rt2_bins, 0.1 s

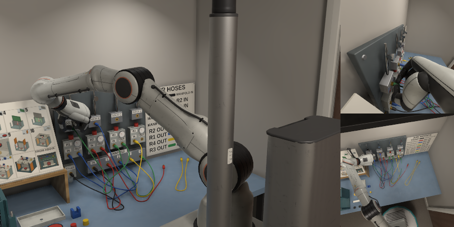R 867 76 258, 51 -6 -86, -11 -99 0, 0, tips 24 51 155, 26 79 158, 9 64 89, -15 61 80, -32 59 73. Base. Camera -507 652 689, 75 -61 -25, -63 -77 -1

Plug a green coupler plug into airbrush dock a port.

0 128 128 128 128 128 128 250 128 127 128 128 129 128 128 128 128 128 128 128 128 128 128 128 128 128
